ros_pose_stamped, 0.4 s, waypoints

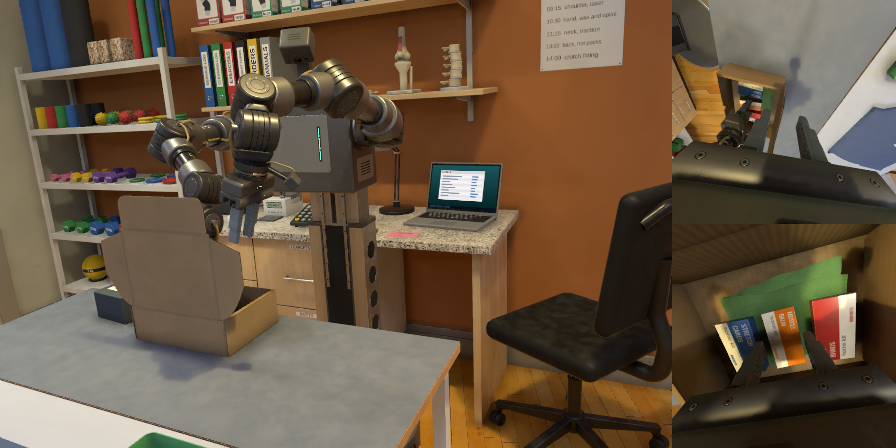R 588 -12 57, 10 0 -99, 0 -100 0, 54. L 702 201 283, -1 -31 -95, 100 0 -1, 36. Base. Camera 1538 858 546, -86 -46 -24, -45 89 -7
right_pose: {position: {x: 0.5884, y: -0.0123, z: 0.0568}, orientation: {x: -0.999, y: -0.002, z: -0.050, w: 0.001}}
right_gripper: {position: 0.0536}
left_pose: {position: {x: 0.7015, y: 0.2011, z: 0.2830}, orientation: {x: 0.699, y: 0.698, z: -0.112, w: 0.108}}
left_gripper: {position: 0.0364}
base: {forward: 0.0000, left: 0.0000, turn_left: 0.000}

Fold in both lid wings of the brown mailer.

right_pose: {position: {x: 0.5889, y: -0.0377, z: 0.1502}, orientation: {x: -0.995, y: -0.091, z: -0.048, w: 0.009}}
right_gripper: {position: 0.0467}
left_pose: {position: {x: 0.7011, y: 0.1995, z: 0.2755}, orientation: {x: 0.699, y: 0.698, z: -0.111, w: 0.108}}
base: {forward: -0.0001, left: 0.0000, turn_left: 0.000}
